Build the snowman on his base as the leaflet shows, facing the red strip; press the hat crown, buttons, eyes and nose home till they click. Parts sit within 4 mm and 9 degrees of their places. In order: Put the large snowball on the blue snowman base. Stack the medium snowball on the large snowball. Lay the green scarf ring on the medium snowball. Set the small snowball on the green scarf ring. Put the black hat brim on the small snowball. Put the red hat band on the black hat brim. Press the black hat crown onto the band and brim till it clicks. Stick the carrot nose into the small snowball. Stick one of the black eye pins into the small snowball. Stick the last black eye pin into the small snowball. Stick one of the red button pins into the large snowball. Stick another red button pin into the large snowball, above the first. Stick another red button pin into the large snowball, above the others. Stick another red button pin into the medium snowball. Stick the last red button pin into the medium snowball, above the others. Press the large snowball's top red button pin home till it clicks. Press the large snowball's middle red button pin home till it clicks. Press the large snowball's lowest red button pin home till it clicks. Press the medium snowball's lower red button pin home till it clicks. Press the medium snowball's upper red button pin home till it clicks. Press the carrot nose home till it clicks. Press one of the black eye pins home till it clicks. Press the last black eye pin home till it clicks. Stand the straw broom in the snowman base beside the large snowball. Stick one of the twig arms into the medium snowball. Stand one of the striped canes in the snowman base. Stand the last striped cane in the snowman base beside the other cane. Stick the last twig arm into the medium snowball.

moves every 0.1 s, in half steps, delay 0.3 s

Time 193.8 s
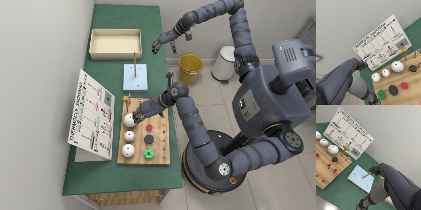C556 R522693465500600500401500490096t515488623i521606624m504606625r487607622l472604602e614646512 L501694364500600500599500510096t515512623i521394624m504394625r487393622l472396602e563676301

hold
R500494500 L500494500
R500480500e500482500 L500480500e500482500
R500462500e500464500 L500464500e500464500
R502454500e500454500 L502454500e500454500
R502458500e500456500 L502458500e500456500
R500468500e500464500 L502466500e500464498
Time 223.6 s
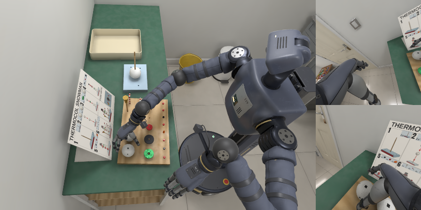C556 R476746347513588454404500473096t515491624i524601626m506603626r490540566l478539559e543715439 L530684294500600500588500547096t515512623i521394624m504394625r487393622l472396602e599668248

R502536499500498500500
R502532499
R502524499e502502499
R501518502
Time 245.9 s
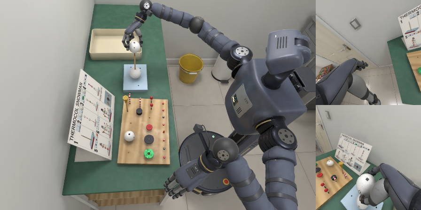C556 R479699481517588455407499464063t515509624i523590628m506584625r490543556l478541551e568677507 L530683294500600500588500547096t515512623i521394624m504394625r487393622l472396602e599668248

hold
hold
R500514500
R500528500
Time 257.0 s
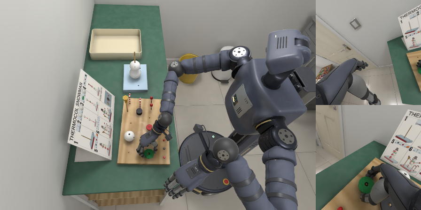C556 R503761344511593464404500471049t515514625i524578626m506578625r490540565l479539558e539707447 L530683294500600500588500547096t515512623i521394624m504394625r487393622l472396602e599668248

Rm500494499r500500497l500500498
R502498499t501512499r500500497l500500498
R502486499
R501470502r500501497l500501498
R497454508
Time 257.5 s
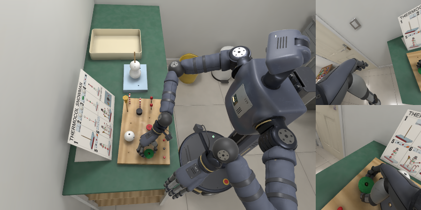C556 R503761344511593464404500471047t515514624i524576625m507577625r490540561l479539555e539707447 L530683294500600500588500547096t515512623i521394624m504394625r487393622l472396602e599668248

R496446517
R494438539r499501499l500501499e491460538
R490430562
R486430579
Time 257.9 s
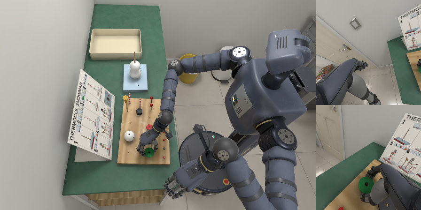C556 R503756345511593464404500471047t515514624i524576625m507577625r491541558l479540553e538704449 L530684294500600500588500547096t515512623i521394624m504394625r487393622l472396602e599668248

R485436586502498499500r500501499l500501499
R484440588
R482444589e522458577
R482448591499498498500e529460579
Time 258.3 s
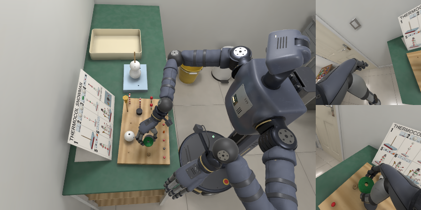C556 R501742356511593464404500471047t515514624i524576625m507577625r490541557l478541552e538696460 L530684294500600501588500547096t515512623i521394624m504394625r487393622l472396602e599668248

R484450595e535464577
R482452595500498500500e536464569
R482454595500496500500
R482456595
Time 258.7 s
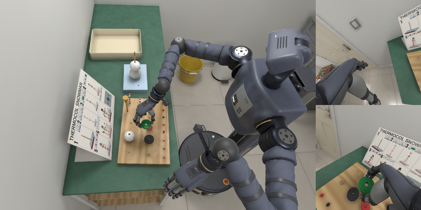C556 R498730375511593465405500470047t515514624i524576625m507577625r490542556l478542551e542687477 L530683294500600501588500547096t515512623i521394624m504394625r487393622l472396602e599668248

R481456598
R481458598502498499500
R481460598
R483462597500498500500
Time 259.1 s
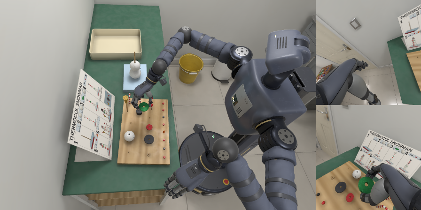C556 R494720396512593465405500468047t515514624i524576625m507577625r490542556l478542551e551681491 L530683294500600500588500547096t515512623i521394624m504394625r487393622l472396602e599668248

R482464600500498500500
R482464600500498500500e538486530
R482466600e531484524
R482468600500498500500e530484522
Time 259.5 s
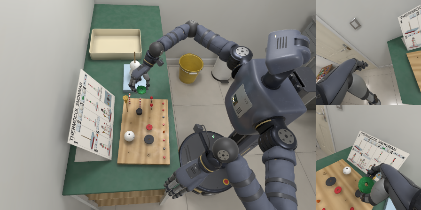C556 R490711417512593465406500467047t515514624i524576625m507577625r490542556l478542551e561678501 L530683294500600500588500547096t515512623i521394624m504394625r487393622l472396602e599668248

R482472602e524492516
R481472602500498500500
R481476602
R481480604
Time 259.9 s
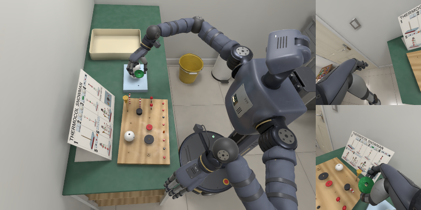C556 R486704438513593465406500466047t515514624i524576625m507577625r490542556l478542551e568675507 L530684294500600500588500547096t515512623i521394624m504394625r487393622l472396602e599668248

R481486602
R482498600
R482510591
R487524565
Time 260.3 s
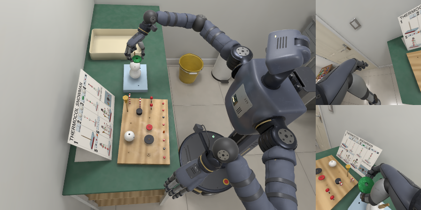C556 R482699460513593465406500465047t515514624i524576625m507577625r490542556l478542551e572675509 L530683294500600500588500547096t515512623i521394624m504394625r487393622l472396602e599668248

R493528535
R499520513
R501506502502500499500
R500500500e500494500
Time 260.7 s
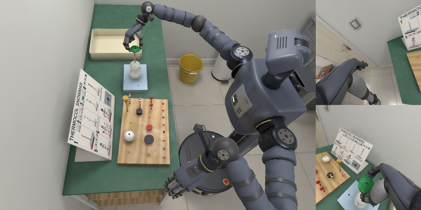C556 R479700479513593465406500465047t515514624i524576625m507577625r490542556l478542551e571675509 L530683294500600500588500547096t515512623i521394624m504394625r487393622l472396602e599668248

Re500494500
hold
hold
hold
